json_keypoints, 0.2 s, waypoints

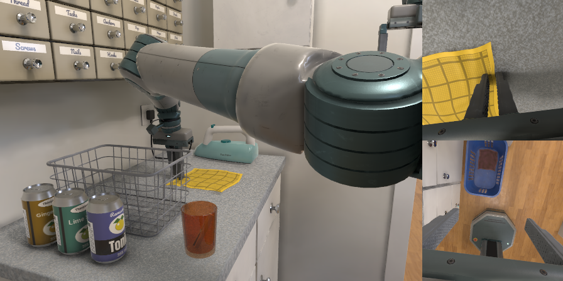R 595 91 1237, 0 0 -100, 0 -100 0, 128. L 623 741 925, 17 -1 -98, 7 100 0, 14. Camera -260 272 1254, 91 36 -21, 36 -93 -2
{"right": {"points": [595.4, 90.9, 1356.8, 595.2, 164.7, 1236.7, 595.1, 16.7, 1237.0]}, "left": {"points": [602.5, 742.6, 1043.1, 624.5, 757.8, 924.9, 622.3, 724.0, 925.0]}}

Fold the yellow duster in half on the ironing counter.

{"right": {"points": [595.6, 90.8, 1356.9, 595.4, 164.7, 1236.9, 595.4, 16.7, 1237.0]}, "left": {"points": [602.3, 737.3, 1039.9, 623.8, 748.5, 921.7, 622.2, 723.2, 921.7]}}
